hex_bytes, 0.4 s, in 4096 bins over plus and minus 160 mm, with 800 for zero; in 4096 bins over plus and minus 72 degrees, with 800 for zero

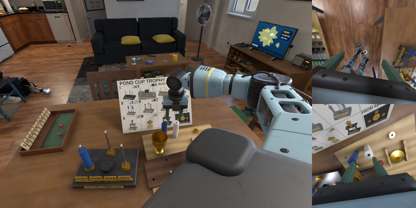R 88 506 565, 0 100 0, 100 0 2, 50. L -351 215 -110, -1 100 -1, 7 1 100, 110. Base. Head -46 37. Camera 1415, 0 60 80, 100 0 0

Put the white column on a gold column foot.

85D8C78328008008008AD800800800800800800000800800800800800
